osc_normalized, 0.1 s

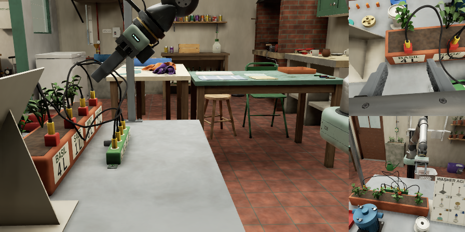R 714 136 243, 74 0 -67, 1 -100 0, 60. Base. Camera 579 821 316, -2 -97 -24, -100 3 -1

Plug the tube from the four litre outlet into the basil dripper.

[-0.009, -0.001, 0.007, 0.000, 0.000, 0.000, -0.09, 0.000, 0.000, 0.000]
